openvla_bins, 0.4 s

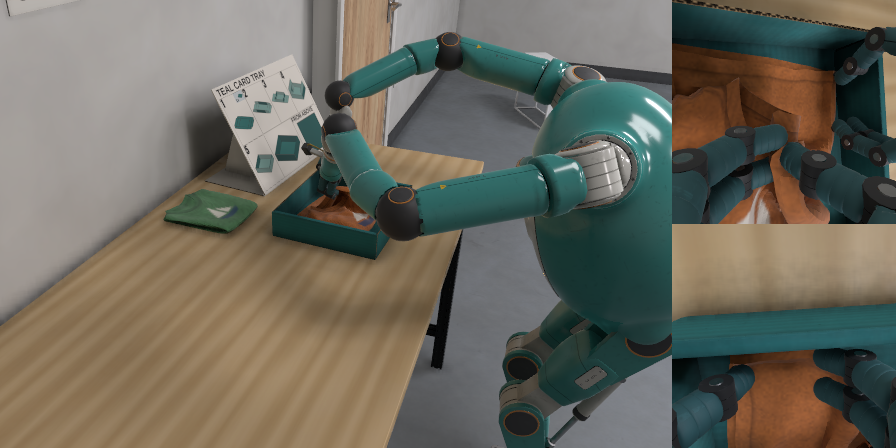R 9 -104 1635, 0 88 47, 93 17 -33, 37, tips 0 -28 146, 12 27 147, -12 27 147. L -7 -89 1511, -6 45 89, 47 -78 42, 0, tips 0 5 141, 12 -6 144, -12 -8 144. Base. Camera 1548, 3 -87 -48

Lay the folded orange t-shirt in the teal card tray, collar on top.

129 139 133 128 129 126 75 128 128 128 128 128 128 128 128 128 128 128 128 128 128 128 0 128 128 128 128 128 128 128 128 128 128 128 128
